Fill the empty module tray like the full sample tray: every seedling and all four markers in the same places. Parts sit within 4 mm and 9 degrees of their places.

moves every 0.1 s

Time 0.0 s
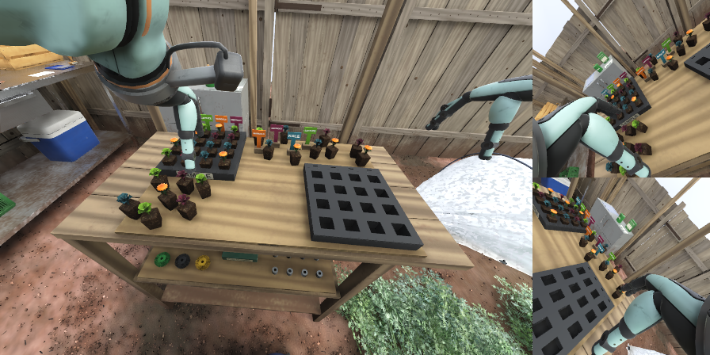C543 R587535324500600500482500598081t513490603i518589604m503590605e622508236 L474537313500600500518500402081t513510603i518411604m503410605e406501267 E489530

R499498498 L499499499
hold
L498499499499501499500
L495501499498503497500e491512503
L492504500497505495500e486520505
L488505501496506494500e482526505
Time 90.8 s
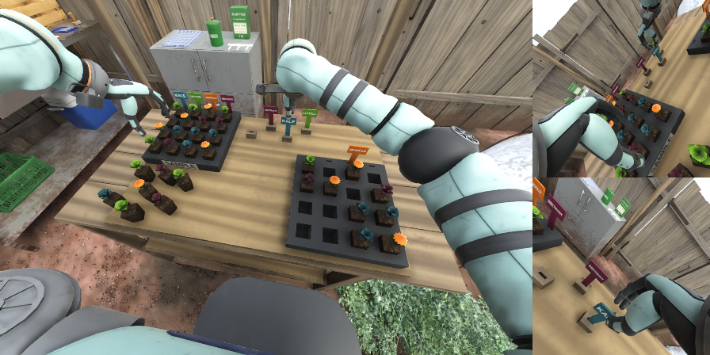C555 R517584375501600500519500598020t513523604i518555605m504556605e566552300 L433564343500600500457500410063t512498604i518422606m503423605e374521265 E510546

R502511498t500502500i500499500m500498500
R502511498500499500500t500502500i500499500
R501507498t501508498i500495499m500497499
Rt500500501i500499500m500499500
Rt500505499i500497500m500498500
Rt499497501i500501501
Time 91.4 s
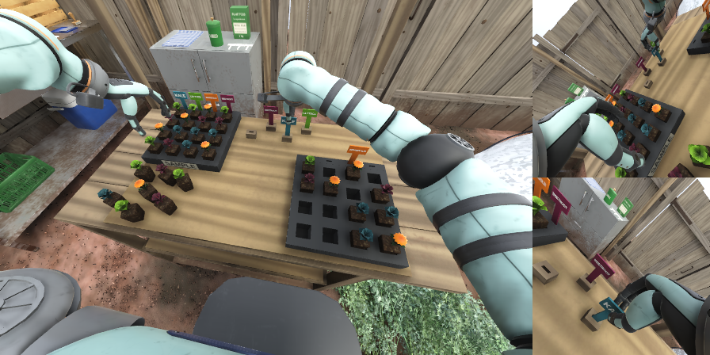C555 R517588375500600500517500599011t513529604i518552605m504553605e567555299 L433564343500600500457500410063t512498604i518422606m503423605e374521265 E510546

Rt500503499i500498500
Rt500497500i500501500
Rt500504501i500495500m499495501
Rt501507500m499495500
Rm500495500
Ri500495499m500497500
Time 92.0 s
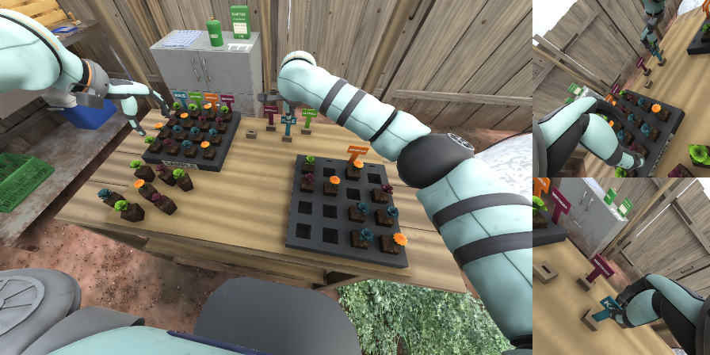C555 R517588375500600500517500599001t514534604i518548605m503547605e566555299 L433564343500600500457500410063t512498604i518422606m503423605e374521265 E510546

Rt500504499i500494498
Rt500506498i499493498m500497499
Rt500509497i499493498m501496499
Rt500511496i499492497m501495498
Rt501514495i499491496
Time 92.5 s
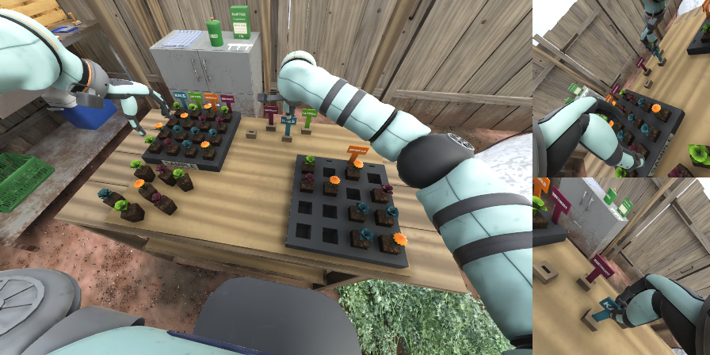C555 R517588375500600500517500599000t513534604i518545605m504546606e566555299 L433564343500600500457500410063t512498604i518422606m503423605e374521265 E510546

Rt501516493m500495497
hold
hold
R501498498
R501496498
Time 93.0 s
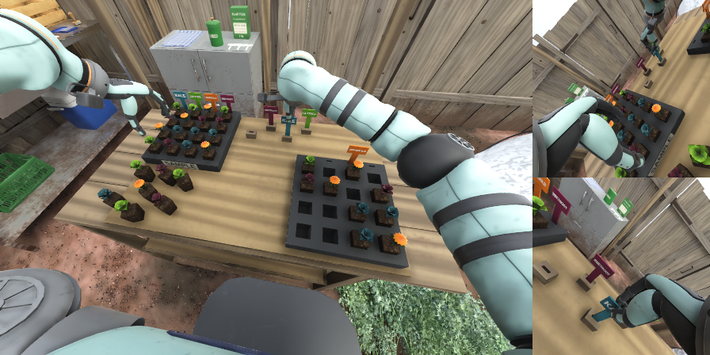C555 R517588374500600500517500598000t513535604i517546605m504546605e567555299 L433564343500600500457500410063t512498604i518422606m503423605e374521265 E510546

R501489498
R502481497
R505472491
R509467482501501500500
R515475469502501500500
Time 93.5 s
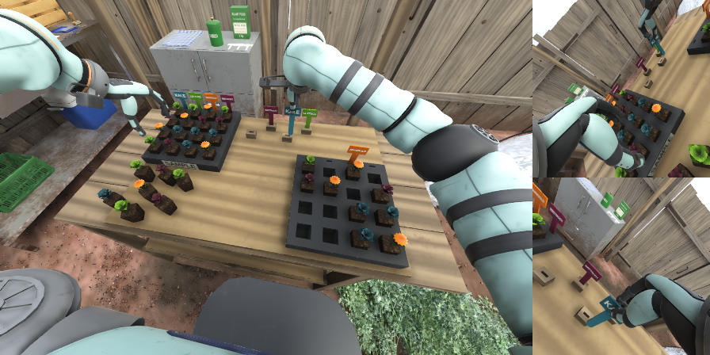C555 R520576369500600501518499598000t513535604i517546605m504546605e571551299 L433564342500600500457500410063t512498604i518422606m503423605e375521265 E510546

R521487458502501500500
R523498454501501500500
R522504456501501499500
R518506464 L500498499
R513505474
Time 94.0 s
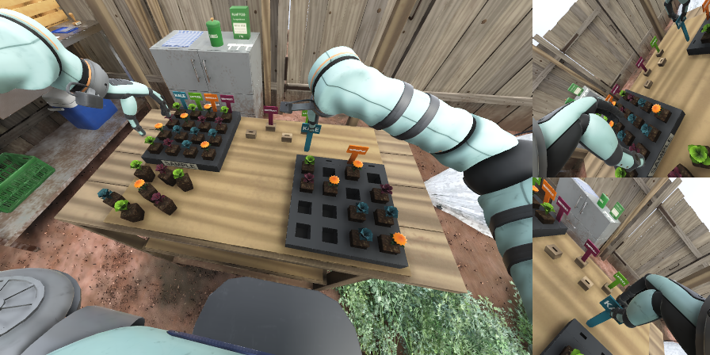C555 R530577348501600505519495598000t513535604i517546605m504546605e590553293 L432564343500600500457500410063t512498604i518422606m503423605e374521265 E510546

R507504484
R504502492
R502500496
hold
R501500499
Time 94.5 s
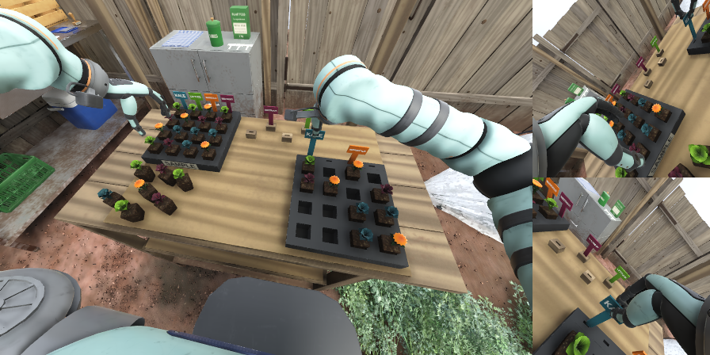C555 R531578345501600504519496598000t513535604i517546605m504546605e593553291 L432564343500600500457500410063t512498604i518422606m503423605e374521265 E510546

hold
hold
hold
R500500498501499500500
R499501499501497500500
R500502500501497500500
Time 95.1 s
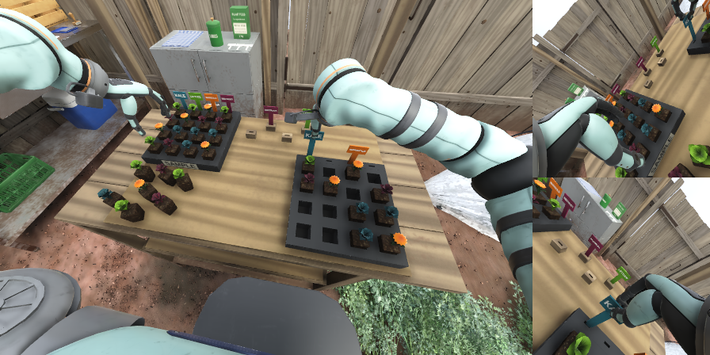C555 R531579345501600505517495598000t513535604i517546605m504546605e593554291 L432564343500600500457500410063t512498604i518422606m503423605e374521265 E510546

R501503500501498501500
R502503500
R502502500
R501503499
R501504499
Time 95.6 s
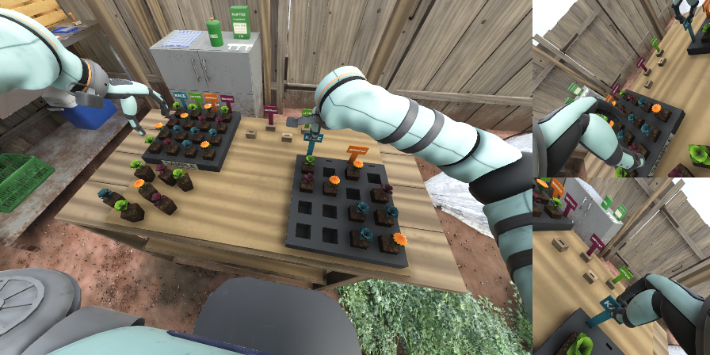C555 R531582346500600505515495599000t513535604i517546605m504546605e594557291 L432564343500600500457500410063t512498604i518422606m503423605e374521265 E510546

R501504498
R500504497501500500500
R500504497502500500500
R501504497502500500500
R501504497502500500500
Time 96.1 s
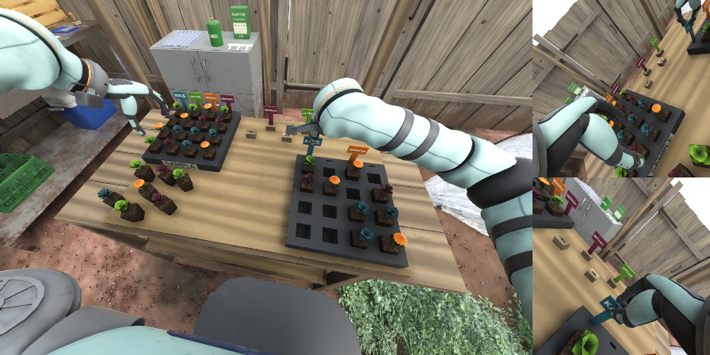C555 R531585345500600508515492599000t513535604i517546605m504546605e595559290 L432564343500600500457500410063t512498604i518422606m503423605e374521265 E510546

R501504497
R500504497502500500500
R500503497
R501503497501500500500
R501502498501500500500
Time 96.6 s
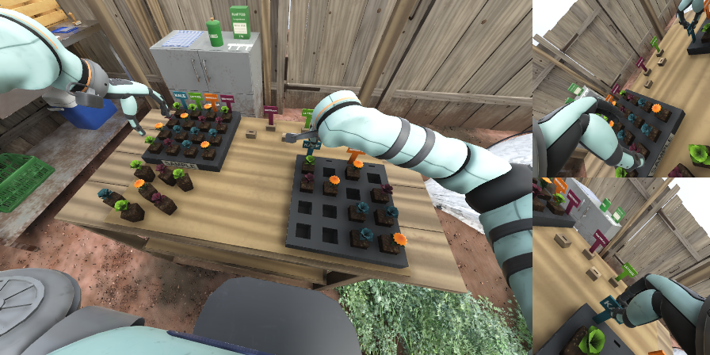C555 R531587345501599510515490598000t513535604i517546605m504546605e595561289 L432564343500600500457500410063t512498604i518422606m503423605e374521265 E510546

hold
hold
Rt499501500i500493498m499500500
R501499499i500498499m499500500
Rt500500499i500501500m500501500
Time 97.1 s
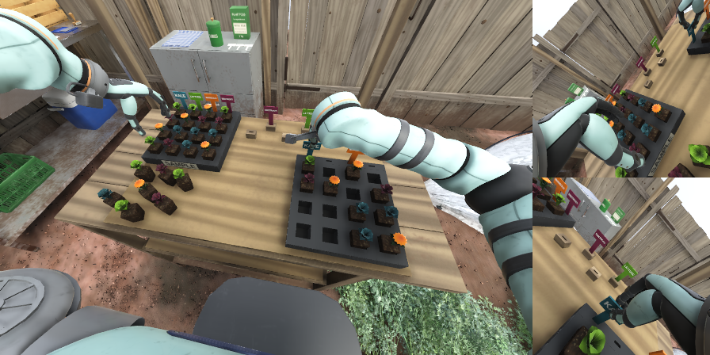C555 R531588345501599511515489598000t513533604i517545605m503546605e595562289 L432564343500600500457500410063t512498604i518422606m503423605e374521265 E510546

R501498499t500500499i500502500
R501496499t500499500i500502500m500502500
R501493499t500498500i500502500m501503500
R501486498t500494500i500506500m500506500
R501477498t500488500i500511500m500511500
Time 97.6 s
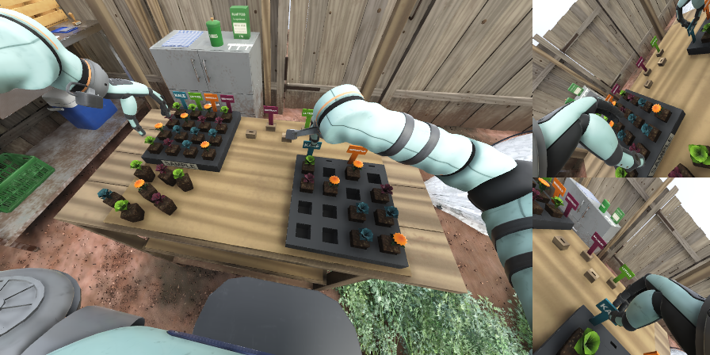C555 R531583345501599511515489598010t513529604i517551605m504552605e595560289 L432564343500600500457500410063t512498604i518422606m503423605e374521265 E510546

R500467499t500483501i500516500m500515500
R500462499t500481501i500518500m500516500
R501467498t500480500i500518500m500518500
R501476498t500485500i500513500m500514500
R501486499
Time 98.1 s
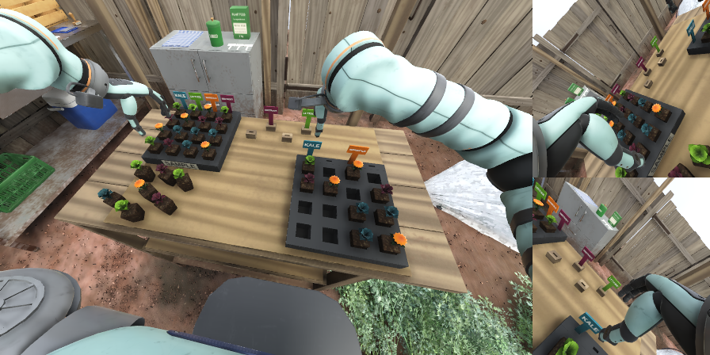C555 R531569345501599511515489598057t513505605i517575606m503574606e595549291 L432564343500600500457500410063t512498604i518422606m503423605e374521265 E510546

hold
hold
hold
hold
R501502499e501496500 L501501499
R501510499e505490501 L501509500e501510504
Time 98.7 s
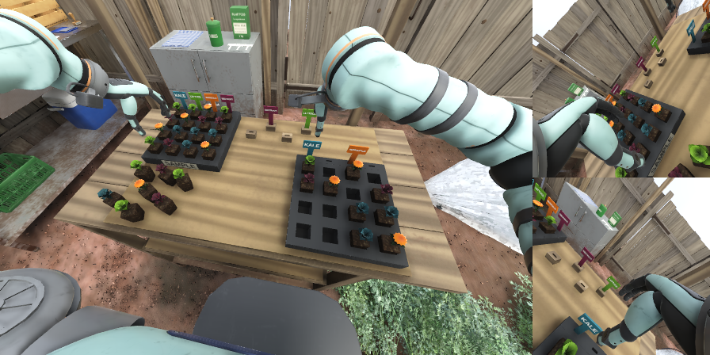C555 R531568345501599511515489598064t513501605i517577605m503578606e595547291 L432564343500600500457500410063t512498604i518422606m503423605e374521265 E510546

R501517500499500500500e507491503 L501517500499500500500e502515503
R501521500e506495505 L501521500e504514501
R501516500e505495504 L501517499e506506497
R501508497501500500500e503491501 L501509497501500500500e507498495
R500498495e501486498 L500498496e505494495
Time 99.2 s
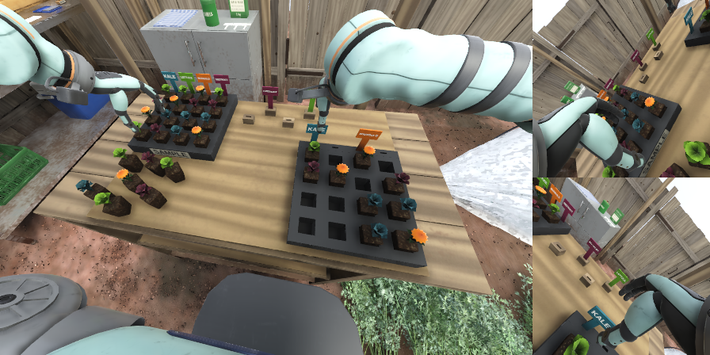C557 R530567339501600510515490598064t513501605i517577605m503578606e597531287 L431563337500600499457499410063t512498604i518422606m503423605e376513257 E510546

R500495496e501491498 L500495495
hold
hold
hold
B500502500
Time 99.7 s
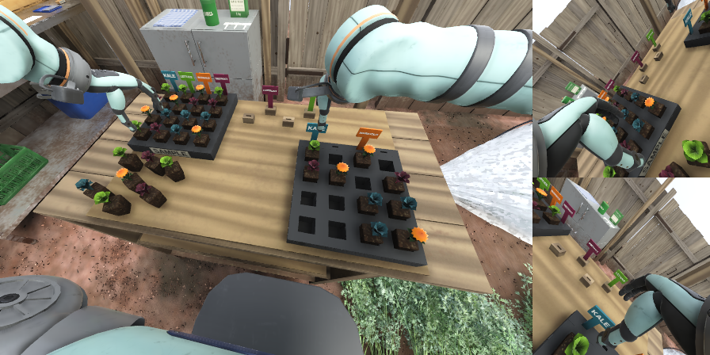C557 R529566339501599511515489598064t513501605i517577605m503578606e597528286 L431562337500600500457500410063t512498604i518422606m503423605e376511257 E510546

B497509500
R500498498 B493522500
B489536500
B486546500
B484553499
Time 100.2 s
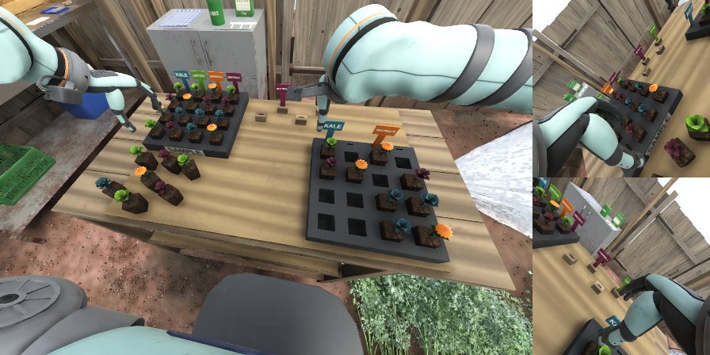C557 R529566338500599511515489598064t513501605i517577605m503578606e591528286 L430561336500600500457500410063t512498604i518422606m503423605e371511256 E510546

R498499499500500500500 B483556499
B483554500
B485549500
B488541500
B491529500
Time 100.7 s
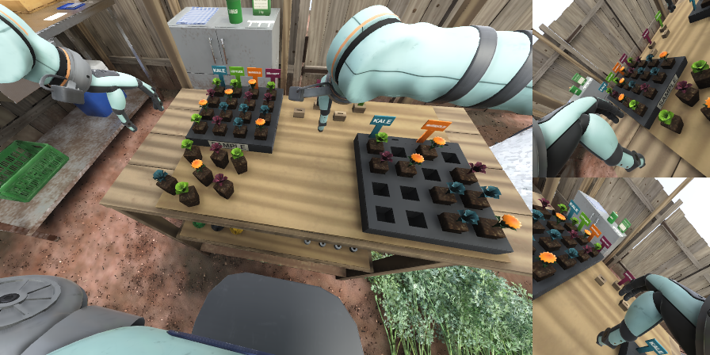C557 R530565339501599511515489598064t513501605i517577605m503578606e599528286 L432562336500600500457500410063t512498604i518422606m503423605e378511257 E510546

B495516500
hold
hold
hold
hold
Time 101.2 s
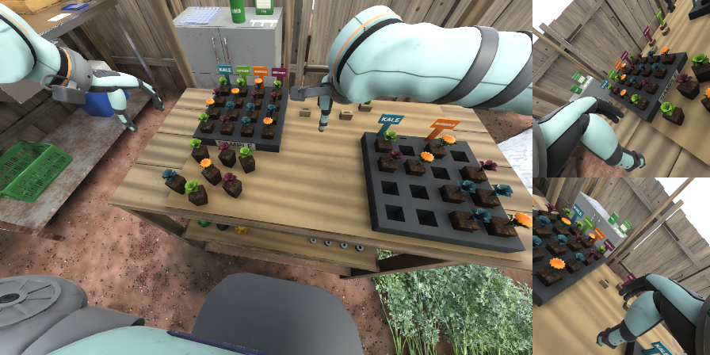C557 R530566339500599511515490598064t513501605i517577605m503578606e597528286 L432561336500600500457500410063t512498604i518422606m503423605e376511257 E510546

hold
hold
hold
R502499499
hold
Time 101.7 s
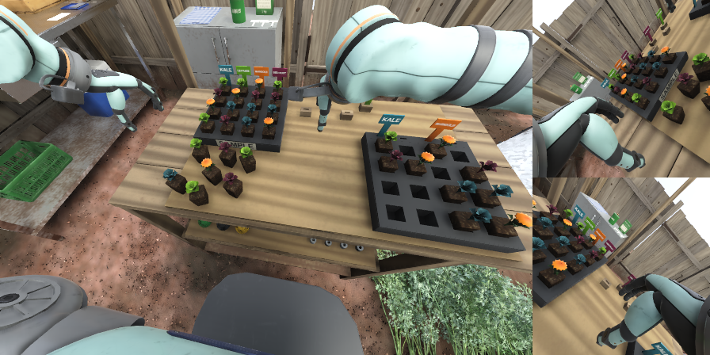C557 R530566339501599511515489598064t513501605i517577605m503578606e597528286 L431562336500600500457500410063t512498604i518422606m503423605e377511257 E510546

hold
R490495493500499500500
R479492488500498500500
R467494482499496500500
R458498477498494500500
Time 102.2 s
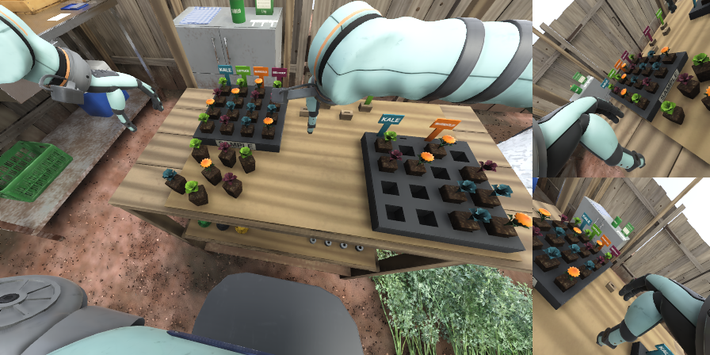C557 R523564335501599510513490599064t513501605i517577605m503578606e591525289 L431562336500600500457500410063t512498604i518422606m503423605e376511257 E510546

R454501475498493500500
R453502475498492500500
R454503475498491500500
R455505475497491500500e464502509
R455506475497491500500e462506508
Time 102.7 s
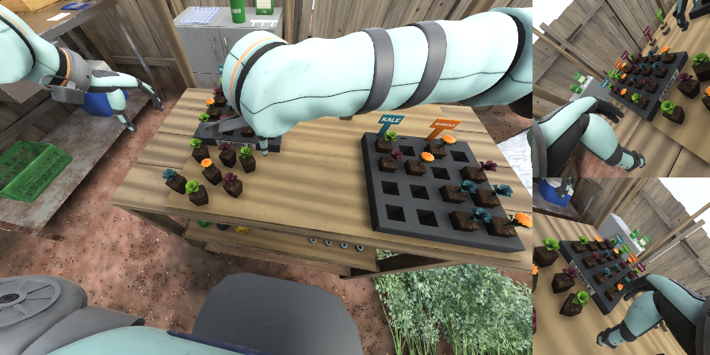C557 R497566322501600506498494600064t513501605i517577605m503578606e571521295 L431562336500600500457500410063t512498604i518422606m503423605e377511257 E510546

R454506476498491500500
R454507476498491501500
R455508475498491501500
R455509475498492501500
R457510477498493501500e460513497
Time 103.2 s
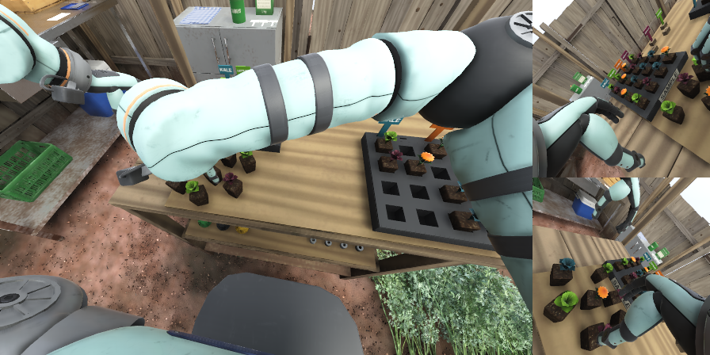C557 R472571309500600502482498598064t513501605i517577605m503578606e548523296 L431562336500600500457500410063t512498604i518422606m503423605e377511257 E510546

R465511481499495501500e466513496
R475511486500496500500e474512496
R487507492
R496503496500499501500
hold
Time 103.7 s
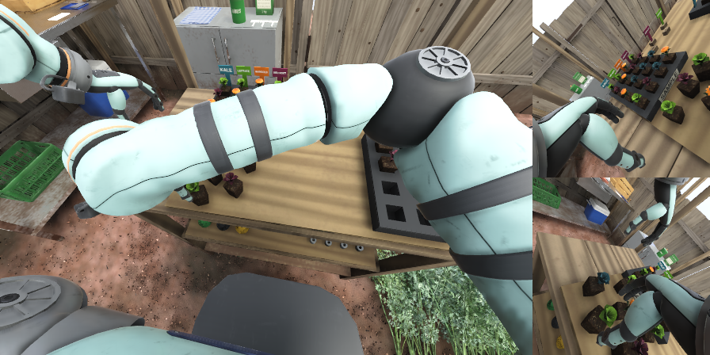C557 R457576302501600500475500597064t513501605i517577605m503578606e537528294 L432562336500600500457500410063t512498604i518422606m503423605e377511257 E510546

hold
hold
hold
R501510499t500504500i500495500m500495500
R502522499500501500500t500510500i500490500m500489500
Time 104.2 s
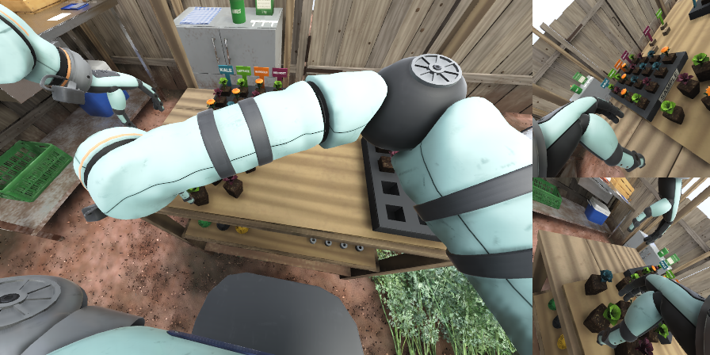C557 R457580302500600500474500597059t513503605i517574605m503575606e537529294 L432562336500600500457500410063t512498604i518422606m503423605e377511257 E510546

R502525499t500510500i500489500m500488500
R501523499t500510500i500489500m500488500
R501515498t500510500i500489500m500489500
R501505498t500510500i501494500m500494500
Rt500499500i500498500m500498500
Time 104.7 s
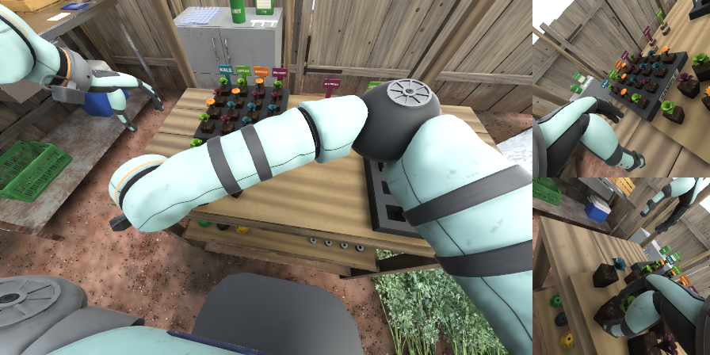C557 R457589302500600500475500597032t513516605i518560606m503560606e536535295 L432562336500600500457500410063t512498604i518422606m503423605e377511257 E510546

R501496499t500502499i500497499m500498499
R501487499t501506498i500494498m500496498
R501477499t501510498i500493498
R502463499i500495499
R506454500500501500500t500510498i500493499m500496499
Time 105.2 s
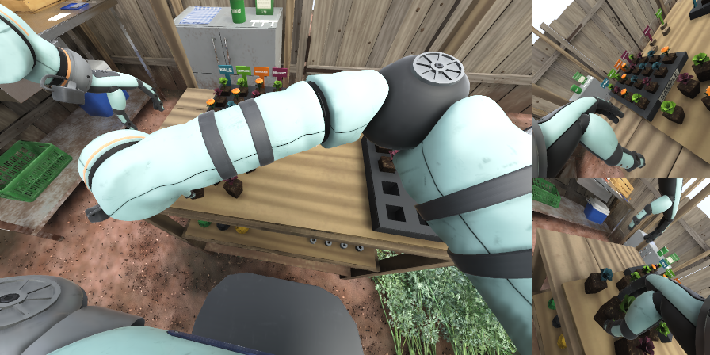C557 R457580302500600500475500597030t513516604i518558605m503559605e537529294 L432562336500600500457500410063t512498604i518422606m503423605e377511257 E510546

R521458501500502500500e521478501
R537468504500502500500m500495500
R547477506500502500500
R551483507500503500500
R552487506500504500500
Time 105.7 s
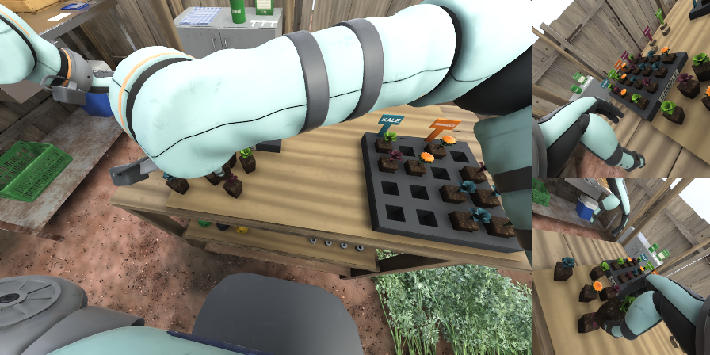C557 R479563305499600500480499598029t513516604i518557605m503558606e556519295 L432562336500600500457500410063t512498604i518422606m503423605e376512257 E510546

R552489506500504499500e549498497
R552490506499504499500e548501494
R552491507499504499500e549503491
R553493507500504499500
R554493507500505499500
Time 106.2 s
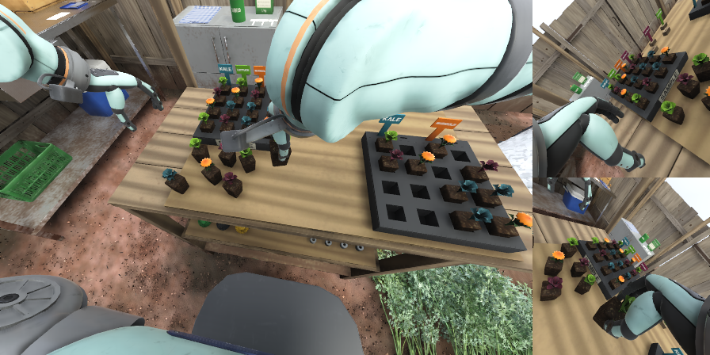C558 R507558309499600500487499599029t513516604i518557605m503558606e583518290 L431561336500600500457500410063t512498604i518422606m503423605e377511256 E510546

R553494506500505499500
R553495506500505499500e545509477
R553495507499505500500e543512474
R553496507499505500500e541513471
R554497506500505499500e537513469
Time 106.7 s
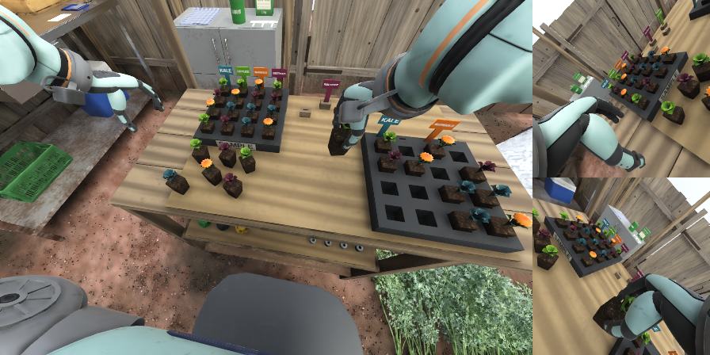C557 R536557313499600500496500600029t513516604i518557605m503558606e608523276 L431562337500600500457500410063t512498604i518422606m503423605e376512257 E510546

R553498506500505499500
R553498507500505499500
R552497507500505499500
R552498506500505500500
R552499506500505500500
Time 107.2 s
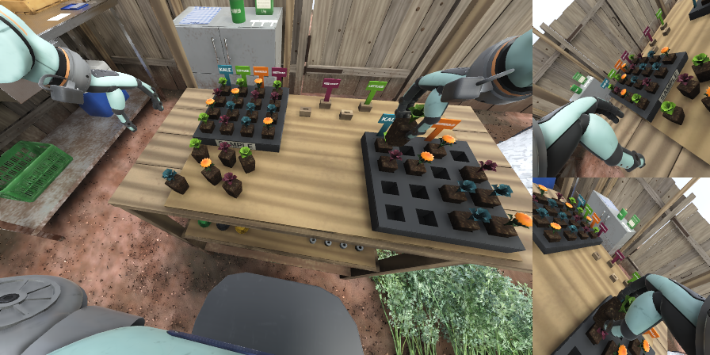C557 R565556317499600500505500600029t513516604i518557605m503558606e624527256 L431561336500600500457500410063t512498604i518422606m503423605e376511257 E510546

R552500507500505499500
R552501507500504499500
R551502506501504499500
R551503506501504500500
R551505506500504500500
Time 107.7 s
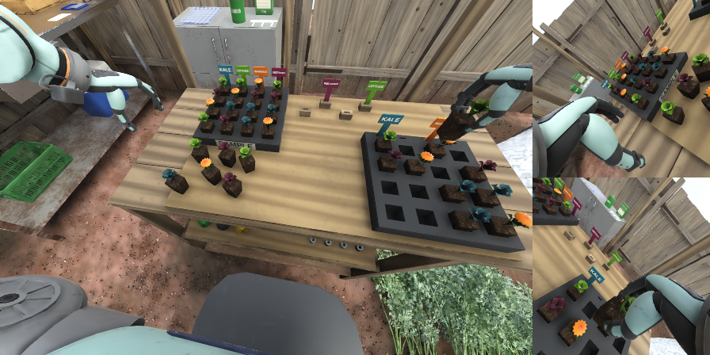C557 R594558322499600500513500599029t513516604i518557605m503558606e631528238 L431561337500600500457500410063t512498604i518422606m503423605e376511257 E510546

R551507506500504499500t501510499m500496498
R550510506500503499500
R548514506500503499500
R539524505500503499500
R528533503
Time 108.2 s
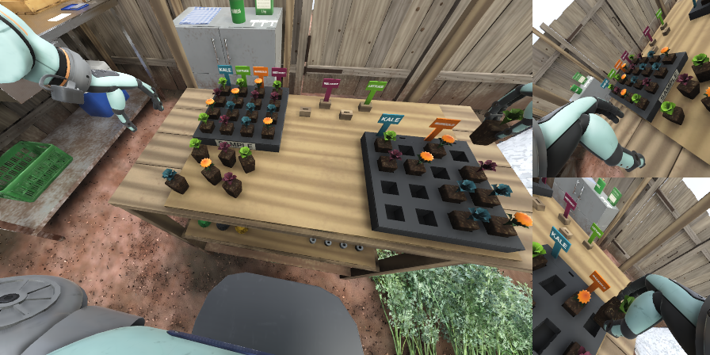C557 R617566325500600499518501598029t513516605i518557605m503557605e632529230 L431561337500600500457500410063t512498604i518422606m503423605e376511257 E510546

R515534501501501500500
R504528500
R499517499
R499507499
hold
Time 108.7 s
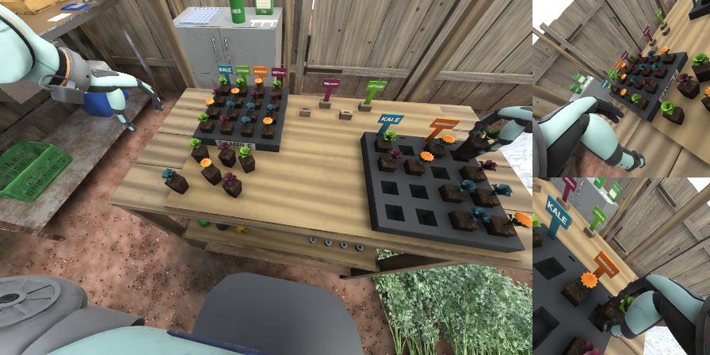C557 R621579325499600500519500598029t513516605i518557605m503557605e633532230 L431561337500600500457500410063t512498604i518422606m503423605e376511257 E510546

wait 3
R499498499
R498498499
hold
R499498499
hold
hold
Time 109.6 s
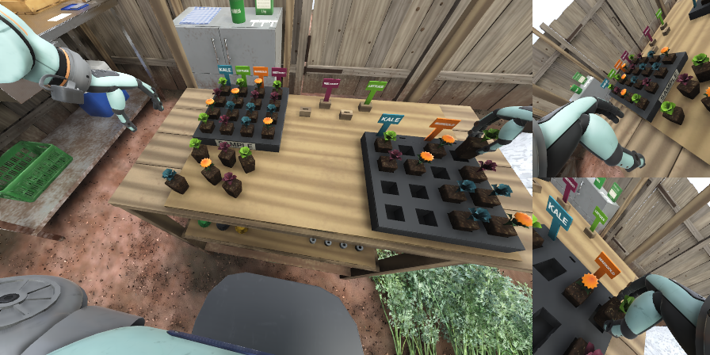C557 R620579325499600500519500598029t513516605i518557605m503557605e633532230 L431561337500600500457500410063t512498604i518422606m503423605e376511257 E510546

R500505501
R500512502
R500516501500499499500
R500516500
R500512499500500500500
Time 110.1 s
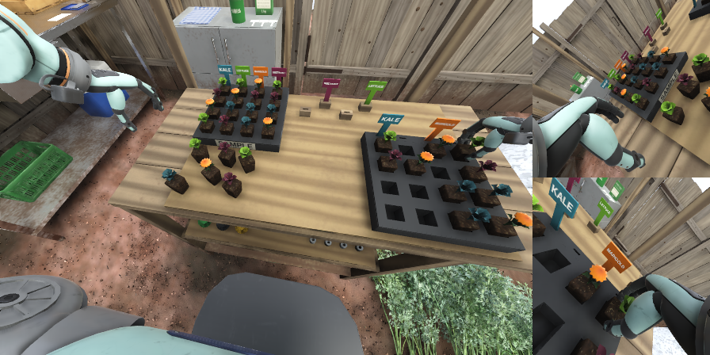C557 R620586326500600500518500598029t513516605i518557605m503557605e633535231 L431561337500600500457500410063t512498604i518422606m503423605e376511257 E510546

R500507499
R500503499
hold
hold
R500500499t500505499i500497499m500498499 L499489498
Rt501500500i500499500m500499500 L498479496
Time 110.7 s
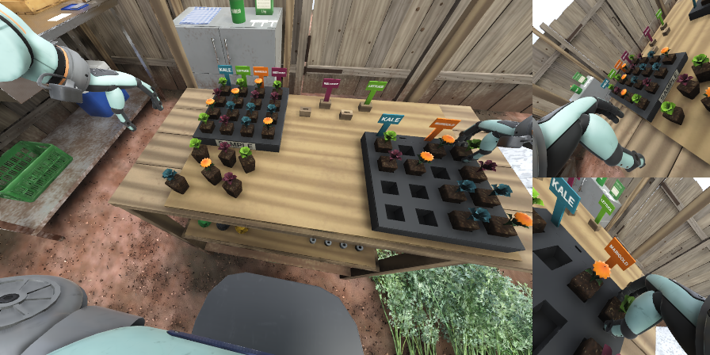C557 R621588327500600500518500598029t513516605i518557605m503558605e633536231 L431561336500600500457500410063t512498604i518422606m503423605e376511257 E510546

Rt500499500i500501500m500501500 L497476495
R500498498t500499500i500502500m500502500 L497479496
R499497499t500498500i500502500m500503500 L498487497
R499493499t500497500i500503500m500503500
R500481499t500492500i500509500m500510500
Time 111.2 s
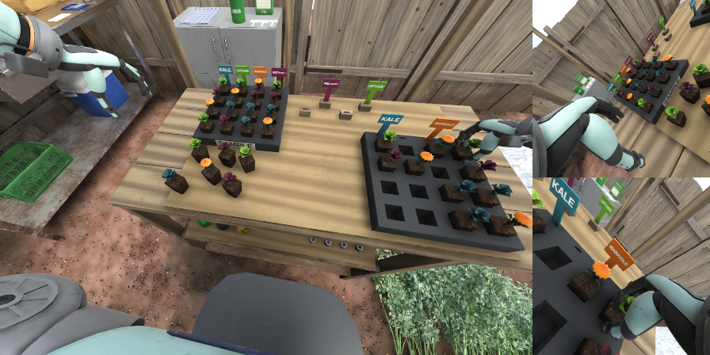C557 R620587326500600500518500598035t513513605i518561605m503561605e633535231 L430552335500600500457500410063t512498604i518422606m503423605e377508254 E510546

R499469499t500488500i500514500m500514500
R495459499t500489500i500514500m500514500
R489454499t500494500
R473464500500501500500
R456478500500502500500i500502500
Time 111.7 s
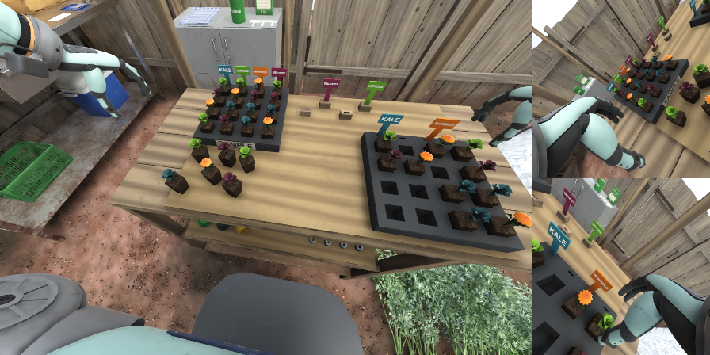C557 R617569327500600500519500598063t513501605i518576605m503577605e632531233 L430552335500600500457500410063t512498604i518422606m503423605e377508254 E510546

R449487501500502500500
R447492501500502500500
R446495500500502500500
R447497500500502501500
R447497500500502501500
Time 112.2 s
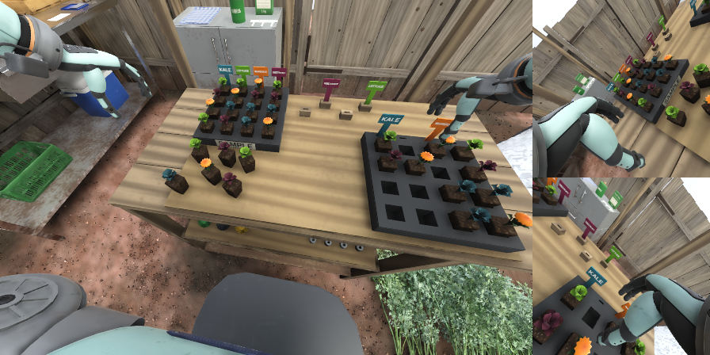C557 R586564327500600500523500597064t513501605i518578605m503577605e629533248 L430552335500600500457500410063t512498604i518422606m503423605e377508254 E510546

R446499500500502500500
R447500501500503500500
R447500501500503501500
R447500500500503501500
R447501500500503501500 L500498498
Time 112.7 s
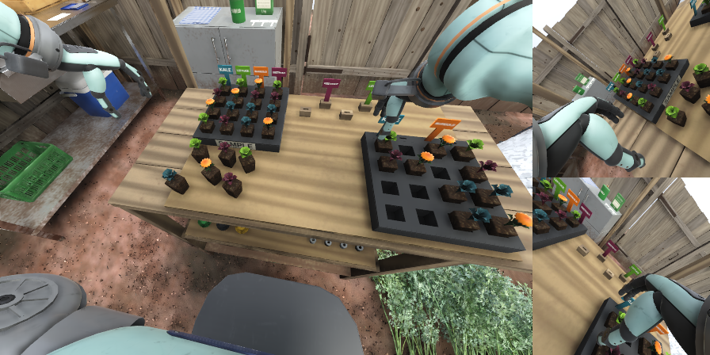C558 R556565328500600500528500596064t513501605i518578605m503577605e615531271 L430552335500600500457500410063t512498604i518422606m503423605e377508254 E510546

R447502500500503501500
R447502500500502501500
R448502500500502500500
R448503500501503500500
R448504499501503501500e450495523
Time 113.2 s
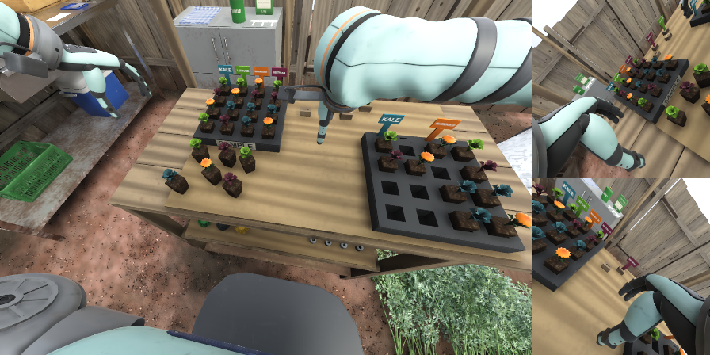C558 R527567329501600500533500594064t513501605i518578605m503577605e591524288 L430552335500600500457500410063t512498604i518422606m503423605e378508254 E510546

R448504499500502501500e451498519
R449504500500502501500e449499515
R449505500500502501500e449500511
R448505500501502501500e447504508
R448506500501502501500
